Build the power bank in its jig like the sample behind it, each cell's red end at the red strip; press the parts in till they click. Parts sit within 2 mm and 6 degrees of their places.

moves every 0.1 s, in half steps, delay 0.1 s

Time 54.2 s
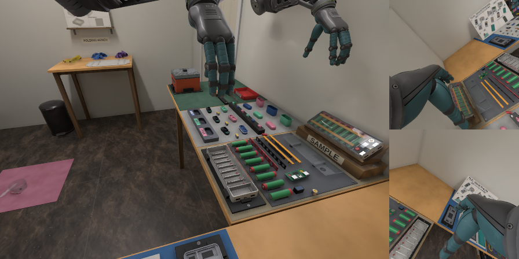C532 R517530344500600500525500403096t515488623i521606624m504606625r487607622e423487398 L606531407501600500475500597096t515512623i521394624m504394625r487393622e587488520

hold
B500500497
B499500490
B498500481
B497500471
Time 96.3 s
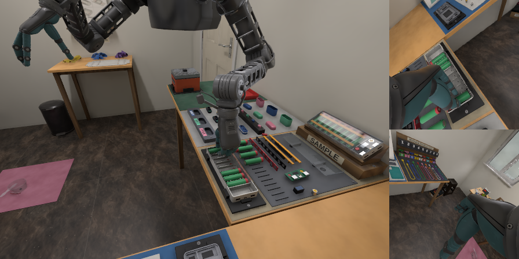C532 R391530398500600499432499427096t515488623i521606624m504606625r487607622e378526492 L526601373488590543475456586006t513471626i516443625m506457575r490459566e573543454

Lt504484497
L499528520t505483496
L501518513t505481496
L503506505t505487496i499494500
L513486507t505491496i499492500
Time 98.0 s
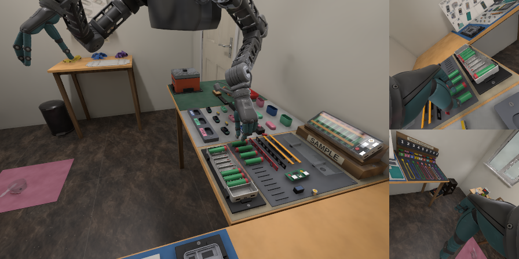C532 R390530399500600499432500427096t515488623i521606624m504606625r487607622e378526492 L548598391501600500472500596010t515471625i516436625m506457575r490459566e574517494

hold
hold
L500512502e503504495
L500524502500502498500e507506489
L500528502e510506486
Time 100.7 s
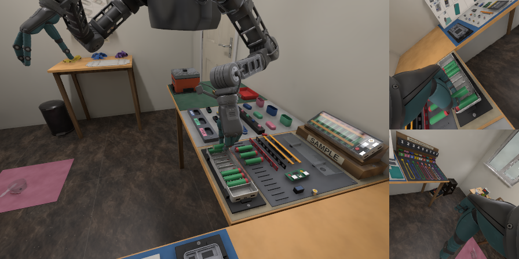C532 R390530399500600499432499427096t515488623i521606624m504606625r487607622e378526492 L528596372495597522473477594004t516467624i516439625m506455564r490457556e578538458

hold
L500502500
hold
hold
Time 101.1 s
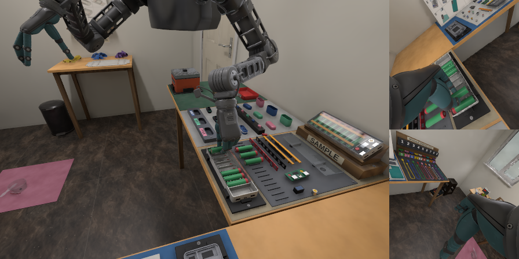C532 R390530399500600499432500427096t515488623i521606624m504606625r487607622e378526492 L527597371495597523473476593005t516467624i516439625m506455564r490457556e577538458

hold
L500510500501500502500
L502520500501502504500
L502520500
L502512500t500492498i501508498m500500499
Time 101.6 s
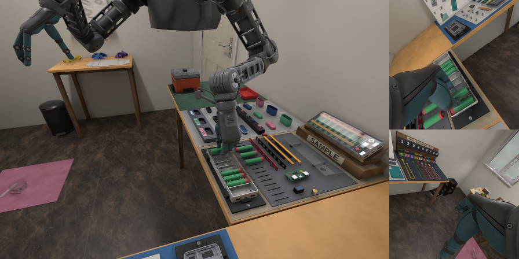C532 R390530399500600499432500427096t515488623i521606624m504606625r487607622e378526492 L528600371493597523474475593004t516467624i516439625m506455564r490457556e577538458

L500508502t500498499i500503499
L500508502t500502500i500499500m500500501
L499504504500500500500t500503500i500499499m500500501
L499500504i500499500
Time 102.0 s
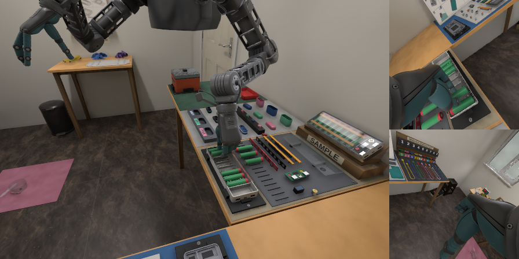C532 R390530399500600499432500427096t515488623i521606624m504606625r487607622e378526492 L528601371493597523474476593006t515467623i515437625m506455564r490457556e577539458

hold
Li500501500
Lt500504501
hold
L500500502t499501502i500504500m500501510r500502510
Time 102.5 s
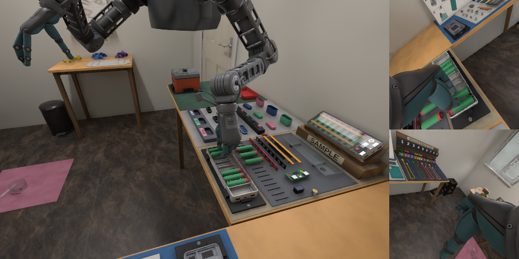C532 R390530399500600499432500427096t515488623i521606624m504606625r487607622e378526492 L528600371493597523474476594005t516466623i515436625m506455564r490457556e577539459

L500494502496498499500
L498486500491498496500t499499501i500504500
L498486500491498496500t500496500i501504500m500500503r500500502
L500492500493498496500t501494498i501505498m500500501
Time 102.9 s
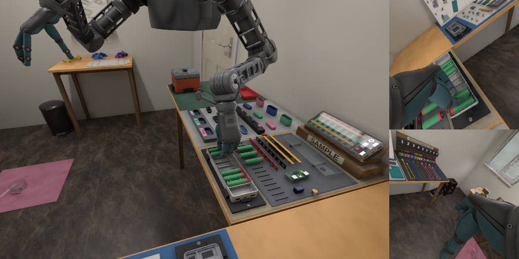C532 R390530399500600499432500427096t515488623i521606624m504606625r487607622e378526492 L527599371494598519473480594003t515466624i516440625m506456574r490459566e577538460

L500498500t502480492i503519492m500500498r500500498
L500504500t501494498i501506498m500500499r500500499
L500510498t502484493i503515493m500500498r500500498
L500516500t501490496i502510496m500500497r500500497
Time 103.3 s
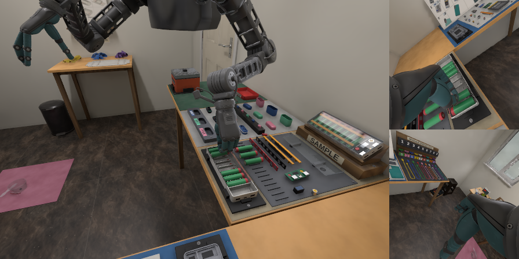C532 R390530399500600499432500427096t515488623i521606624m504606625r487607622e378526492 L527599371495598517472482594000t516458622i517447623m506456573r490459565e576539461

L500520502t500499500i500501500
L499524504m500500497r500500497
L499528504500500500500t500499500i499500500m500500497r500499497
L500530506t501498500m500500499r500499499
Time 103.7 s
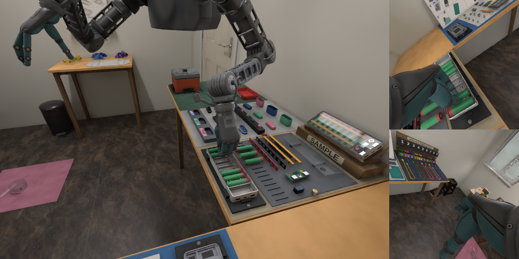C532 R390530399500600499432500427096t515488623i521606624m504606625r487607622e378526492 L527601371495599516472483595000t514460623i517447624m506456569r490459561e576539461

Lr500500501
L504530509m500500502
hold
Lr500500501
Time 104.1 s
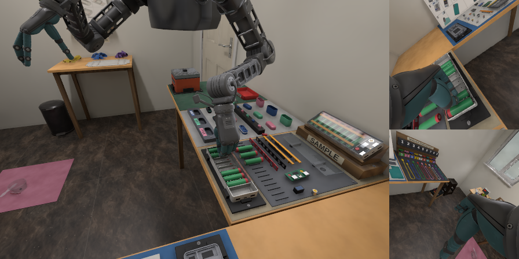C532 R390530399500600499432500427096t515488623i521606624m504606625r487607622e378526492 L527602370495599516472483595000t513463623i517447623m507456570r490459561e575539461

hold
Lr500500501
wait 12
L502526509
hold
hold
L502518507
L501506502t502495499e505498495
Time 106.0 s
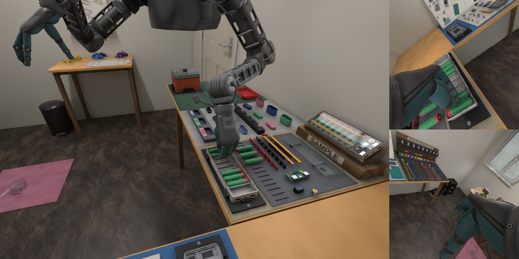C532 R390530399500600499432500427096t515488623i521606624m504606625r487607622e378526492 L527602370495599516472483595000t513463623i517447623m506456570r490459563e575539461

L511486507t501498500
L524468512t500501500i500499500
L544466522496500499500t499508500i499494500m500500501
L562478532492500498500t500509500i499491501m500500502r500500502
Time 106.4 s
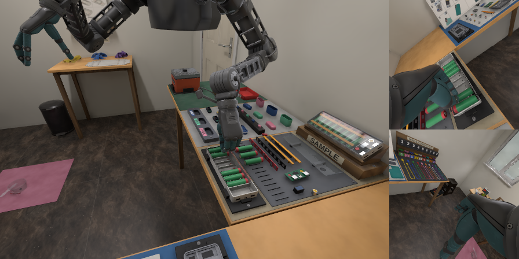C532 R390530399500600499432500427096t515488623i521606624m504606625r487607622e378526492 L532596373496599516472484595000t514464623i517446623m507456570r490459563e579535465

L573492539487500495500t501507501i499491502m500500502r500501503
L573500539481500493500t501504501i499494502m500500502
L558508533483500494500i499496501m500500502e501446568
L543514525487502495500r500500501e496462548
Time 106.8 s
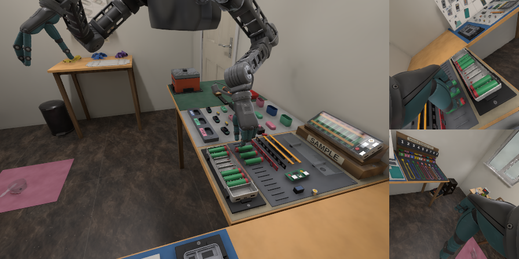C532 R390530399500600499432500427096t515488623i521606624m504606625r487607622e378526492 L547596381500600505472495596010t514471624i515436625m507456573r490460565e581522480

L525516515490500498500e493482529
L511514507494500499500e492496515
L502508500
hold
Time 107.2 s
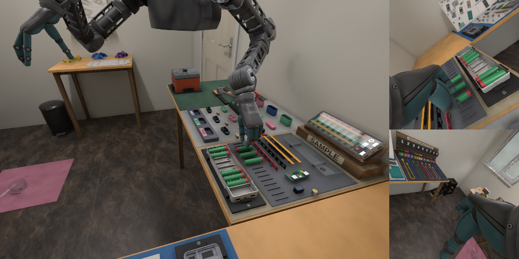C532 R390530399500600499432500427096t515488623i521606624m504606625r487607622e378526492 L550599383501600500472500596011t515471624i515435625m507456574r490460566e580520485

hold
hold
hold
L500512500
L500522500
